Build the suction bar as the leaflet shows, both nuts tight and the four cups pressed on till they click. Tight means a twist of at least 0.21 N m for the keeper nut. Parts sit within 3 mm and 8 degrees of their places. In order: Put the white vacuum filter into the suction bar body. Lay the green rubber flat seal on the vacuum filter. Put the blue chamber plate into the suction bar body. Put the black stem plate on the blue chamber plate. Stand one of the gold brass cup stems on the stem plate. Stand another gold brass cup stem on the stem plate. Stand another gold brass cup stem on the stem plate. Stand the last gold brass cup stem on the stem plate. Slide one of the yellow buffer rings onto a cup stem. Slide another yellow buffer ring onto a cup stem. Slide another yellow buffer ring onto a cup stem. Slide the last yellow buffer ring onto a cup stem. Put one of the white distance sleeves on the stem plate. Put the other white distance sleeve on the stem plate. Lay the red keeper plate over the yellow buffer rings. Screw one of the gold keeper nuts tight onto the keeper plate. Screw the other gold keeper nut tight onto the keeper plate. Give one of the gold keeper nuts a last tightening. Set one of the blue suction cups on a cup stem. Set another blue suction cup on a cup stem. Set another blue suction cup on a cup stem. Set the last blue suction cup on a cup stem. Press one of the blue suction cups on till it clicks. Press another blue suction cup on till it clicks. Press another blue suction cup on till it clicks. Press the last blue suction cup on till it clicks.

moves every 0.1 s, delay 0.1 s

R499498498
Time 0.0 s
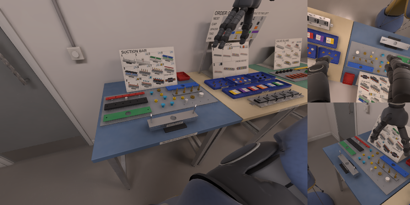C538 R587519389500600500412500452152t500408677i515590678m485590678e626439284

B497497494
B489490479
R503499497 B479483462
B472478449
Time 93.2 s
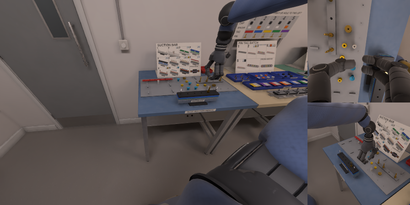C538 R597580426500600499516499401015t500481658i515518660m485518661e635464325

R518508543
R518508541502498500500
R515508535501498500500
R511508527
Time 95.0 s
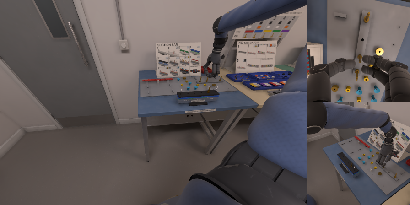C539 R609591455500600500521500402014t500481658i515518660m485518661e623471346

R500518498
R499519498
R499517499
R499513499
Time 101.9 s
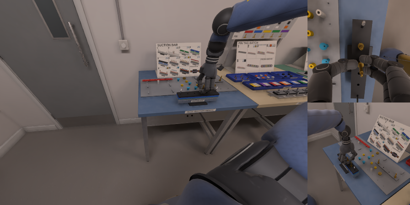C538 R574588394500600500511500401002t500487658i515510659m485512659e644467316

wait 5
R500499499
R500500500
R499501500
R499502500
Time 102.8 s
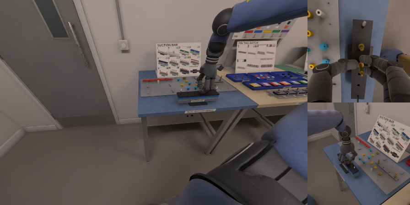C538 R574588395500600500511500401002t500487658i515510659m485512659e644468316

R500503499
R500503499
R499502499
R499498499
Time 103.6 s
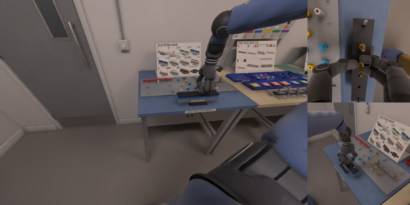C538 R574590395500600500511500401002t500487658i515510659m485512659e644469317

hold
hold
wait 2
R499500499
R499501499
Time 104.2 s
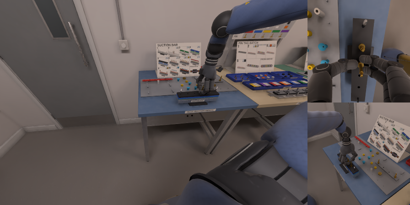C538 R574590395500600500511500401002t500487658i515510659m485512659e644469317

R500502499
hold
hold
hold
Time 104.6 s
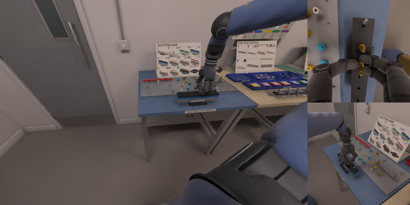C538 R574591395500600500511500401002t500487658i515510659m485512659e645469317

Rt500502499i500499500m500498500
Rt500497500i500504500m500503500
Rt500492501i500509501m500507501
Rt500492501i500509501m500508501
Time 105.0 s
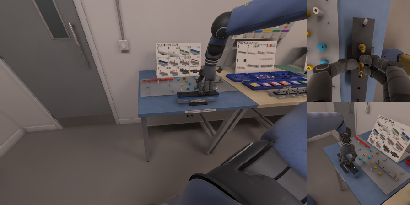C538 R574591395500600500511500401003t500486658i515511659m485513659e645469317

R499497498i500507501m500507501
R499495498t500496500i500505500m500505500
R499490499t500498500i500502500m500502500
R500483499t500499500m500499500
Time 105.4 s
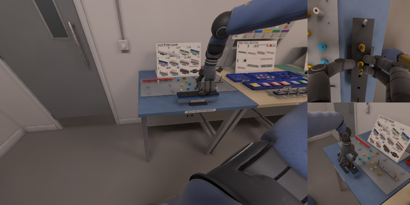C538 R574590395500600500511500401020t500478659i515521660m485521660e644469317

R500474499i500499500m500499500
R500469500t500503500i500497500m500497500
R505472504t500503499i500499499m500499499
R512480510t500502500i500498500m500498500
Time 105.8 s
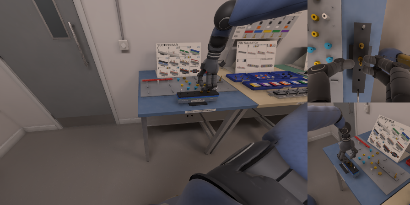C538 R574581395500600500511500401020t500478659i515520660m485520660e643464313

R522489520i500499500m500499500
R529496527
R534501532t500501500i500499500m500499500
R536503534t500499500i500500501m500500501
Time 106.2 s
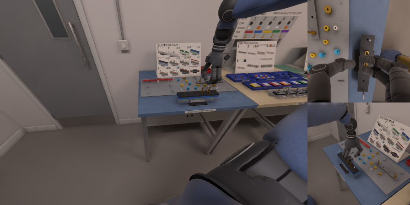C538 R583575403500600500511500401016t500480659i515519660m485519660e641463312

R537505534t500501500i500499500m500499500
R537506534
R537507535t500501500
R537506535
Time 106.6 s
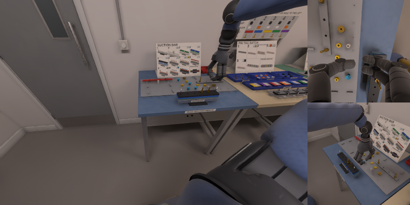C538 R599578419499600499511499401015t500481659i515518660m485518660e640465318

R538506535
R537506534
R537507535
R537507535
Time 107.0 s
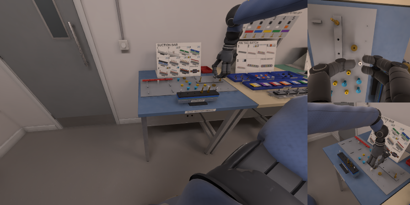C538 R615581435499600499511499401015t500481659i515518660m485518660e636467328

R537506534
R536506532
R530506528
R524506522
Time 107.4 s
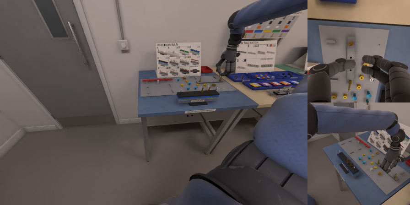C539 R631585450499600499511499401015t500481659i515518660m485518660e630471339

R516507514
R509507507
R503504502
hold
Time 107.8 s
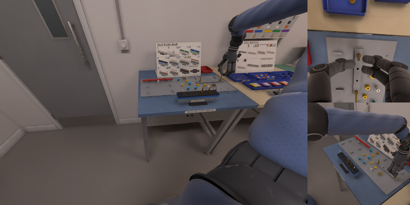C539 R638589457500600499511499401015t500481659i515518660m485518660e627475346

hold
hold
hold
hold
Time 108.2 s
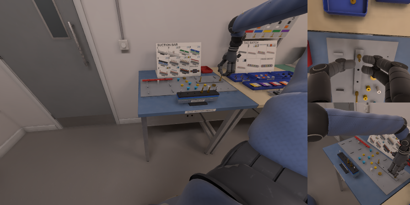C539 R638589458500600500511500401015t500481659i515518660m485518660e628476346

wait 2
R500500499
R500504500
R500510499
R499515499
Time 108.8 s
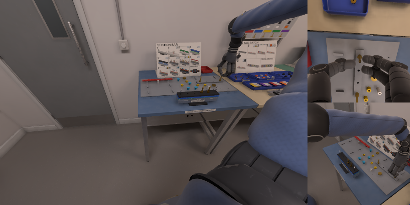C539 R639591458500600500511500401015t500481659i515518660m485518660e628476346

R499518498
R499520498
R500517499
R500512499
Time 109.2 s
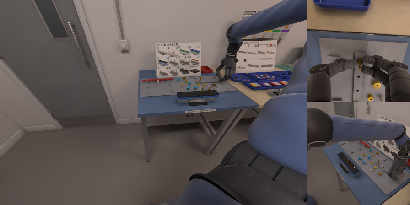C539 R639599458500600500511500401015t500481659i515518660m485518660e630480348

R499506498
R499502498
hold
hold
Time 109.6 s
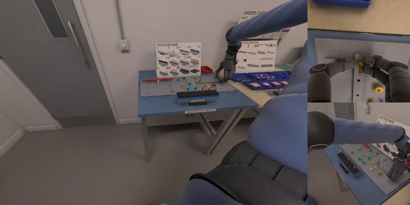C539 R639602458500600500511500401014t500481659i515518660m485518660e631482348

R499499499500501500500t500504500i500495500m500495500
hold
Rt500504500i500495500
Rt500504500i500495500m500496500
Rt500499500i500495500m500500501
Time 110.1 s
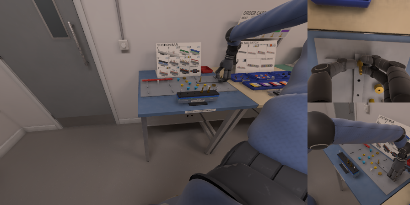C539 R638602458500600500510500401006t500484658i515513660m485514660e631482349

Rt500498500i500495500
Rt500500499i500500499m500499500
Rt500503499i500500499m500498499
Rt500505498i500499499m500497499
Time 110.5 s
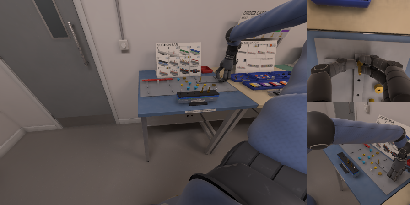C539 R638602458500600500510500401005t500484658i515510660m485513660e631482349

Ri500498499m500497499
hold
Ri500497499m500497499
R500499499
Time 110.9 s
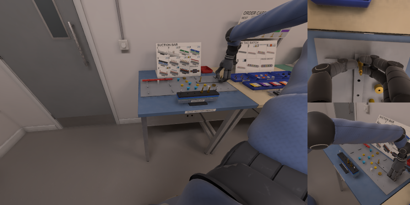C539 R638602458500600500510500401003t500486658i515510659m485512659e631482349

hold
R500496498t500504498
R500494498
R499493499
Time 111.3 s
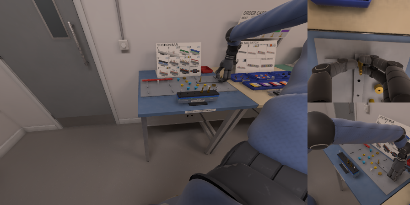C539 R639602458500600500510500401002t500486658i515510659m485512659e631482348

R499493499t500503499
Rt500502499i500499499
hold
hold
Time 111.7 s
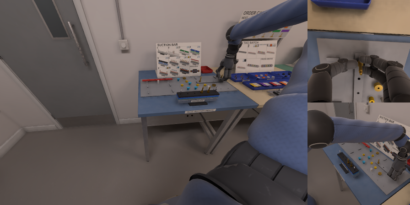C539 R639600458500600500510500401002t500486658i515510659m485512660e631481348

Rm500498499
hold
hold
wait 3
R500495498
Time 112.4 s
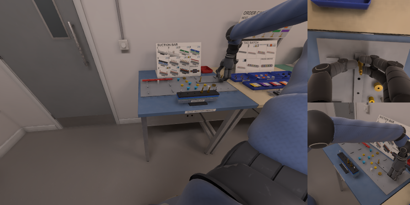C539 R639601458500600500510500401002t500486658i515510659m485512660e631481348

R499492498
R494493498
R491498498
R493503498
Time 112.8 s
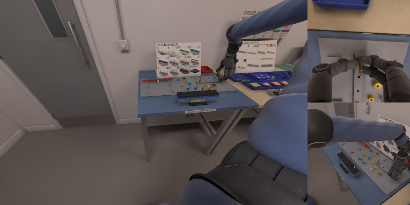C539 R638599458500600500510500401002t500486658i515510659m485512660e630480348

R497507499
R499505499
hold
R500500498t500503499i500498500m500498500
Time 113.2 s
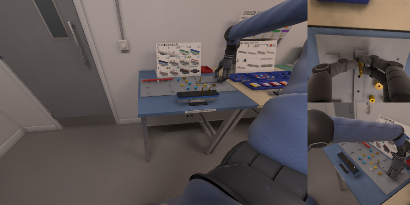C539 R636601458500600500510500401002t500486658i515510659m485512659e630481348

Rm500497500
Rm500497499
R500496498
R499492497
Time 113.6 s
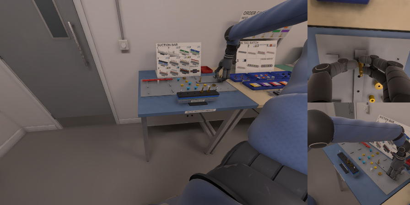C539 R636601458500600500510500401001t500487658i515509659m485511659e631481348

R494486494
R488481489
R478481481
R470484474
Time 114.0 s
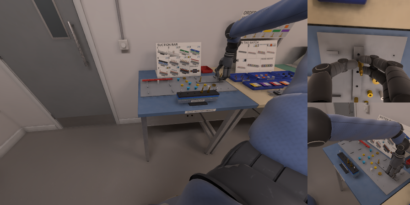C539 R634597455500600500510500401001t500486658i515509659m485511659e631478345

R466486469
R463486466
R461486466
R461485466
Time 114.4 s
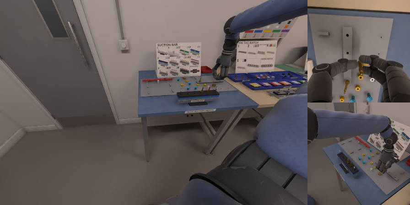C539 R620591443501600501510501401001t500486658i515509659m485511659e635472335

R461485466
R462485466
R462485466
R461484466
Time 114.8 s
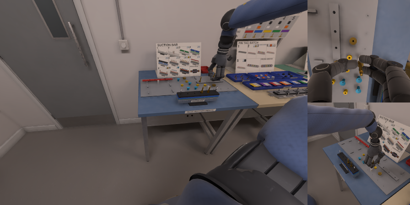C539 R603585429501600501511501401001t500486658i515509659m485511659e638468326

R461485466
R461485466
R461486466
R461486466
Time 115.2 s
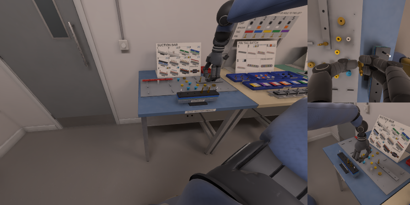C538 R587579415501600501511501401001t500487658i515509659m485511659e638464319

R462489466
R463493468
R468503473
R475513478
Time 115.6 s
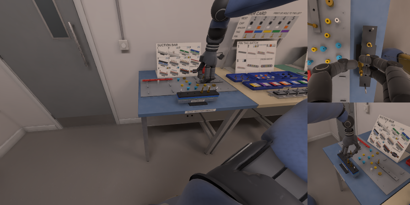C538 R569575399501600501511501401001t500487658i515509659m485511659e638461316

R483521485
R490525491
R495521495
R497513497
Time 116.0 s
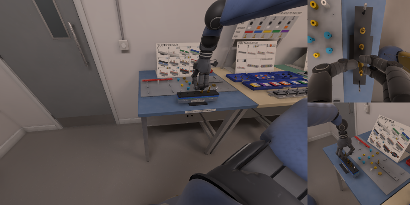C538 R563583394501600500511500401001t500487658i515509659m485511659e639464319

R498505497
R499500498
hold
hold
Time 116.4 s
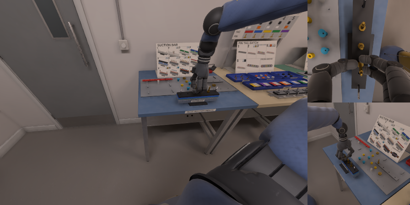C538 R563587393500600500511500401001t500487658i515509659m485511659e639466321

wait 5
R500499498
R500501498
R500502499
R499503499
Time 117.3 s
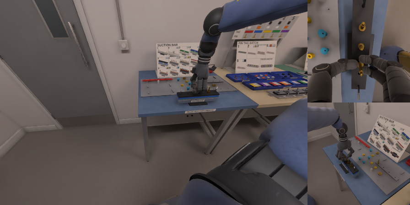C538 R563588393500600500511500401001t500487658i515509659m485511659e640466322

R499503499
R500503499
R500503499
R500498499
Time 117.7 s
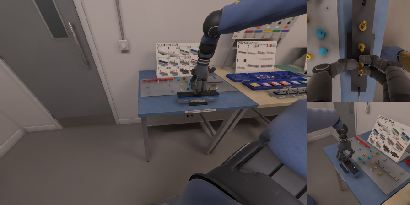C538 R563590393500600500511500401001t500487658i515509659m485511659e640467322

Rm500498500
hold
hold
Rm500497499
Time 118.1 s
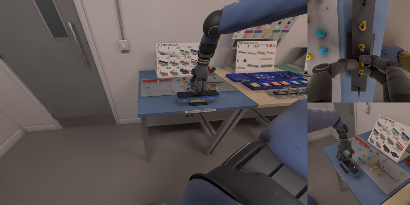C538 R563589393500600500510500401002t500487658i515510660m485512660e640467322

hold
hold
R499499498t500502499m500498499
hold
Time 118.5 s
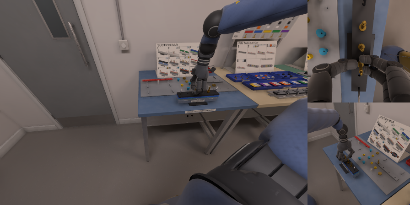C538 R563589393500600500510500401002t500487658i515510660m485512660e640467322

R499500499
R499501499
R499501498
R499501498
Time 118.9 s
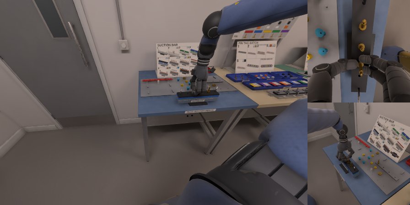C538 R563590393500600500510500401002t500486658i515510660m485512660e640467323

hold
R500499499
hold
hold
hold
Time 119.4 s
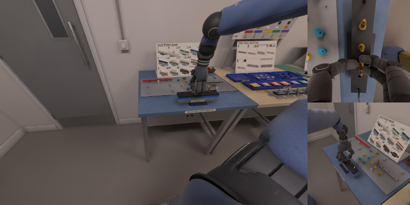C538 R563591393500600500510500401002t500486658i515510660m485512660e640468323

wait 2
Rt500501500i500499500m500499500
Rt500499500i500501500m500501500
Rt500497500i500503500m500503500
R499498499t500496500i500504500m500504500
R499496499t500495500i500506500m500505500
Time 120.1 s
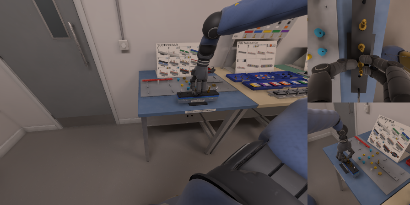C538 R563591393500600500510500401005t500485658i515511660m485513660e640468323

R499490499t500493500i500510500m500508500
R500483498t500496500i500507500m500505500
R500474498
R500468500t500502500i500499500m500498500
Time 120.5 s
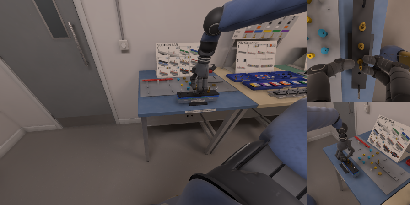C538 R563584393500600500510500401020t500478658i515520660m485520660e639465320

R503471506500496500500i500498500
R507480514500491500500
R513490526500484500500
R519497535500478500500
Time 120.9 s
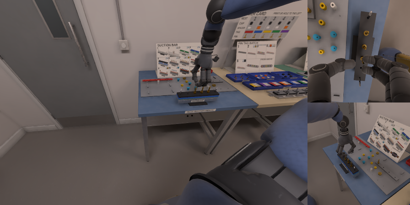C538 R565576398500600500520500402016t500480658i515519660m485518660e637461317

R522503541500474499500
R523506543501471499500
R524508544501471500500
R524508544501471500500
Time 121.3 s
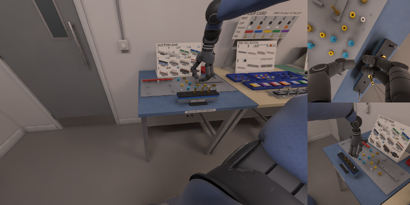C538 R574578416500600499557499418015t500480658i515518660m485518660e631459323

R525509544501471500500
R524509544502471500500
R524509544502472500500e485510528
R522508542502473499500e489516530
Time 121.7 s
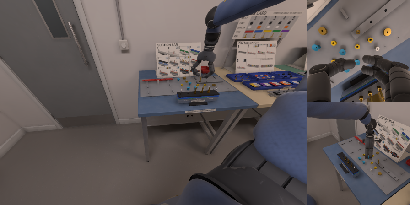C539 R585582436500600499586500449015t500480658i515518660m485518660e622459333

R520509536501476499500e490514527
R516508528501481500500
R509508517502487500500
R504507508502493500500
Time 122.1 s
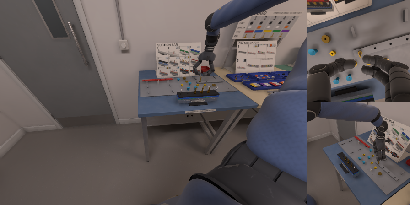C539 R592587451500600499598500479015t500480658i515518660m485518660e616463344

R502504503501497499500
hold
hold
R500498498
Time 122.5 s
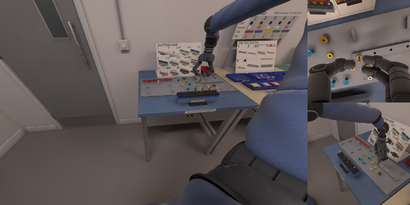C539 R593589453500600500599499484015t500480658i515518660m485518660e615464346

hold
hold
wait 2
R499500498
R498503498
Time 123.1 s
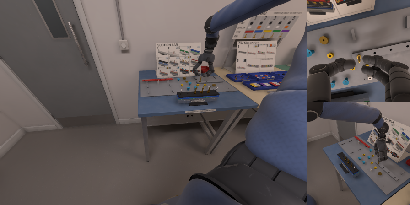C539 R593589452500600500599500484015t500480658i515518660m485518660e615464346

R498509499
R499515499
R500519499
R500520499
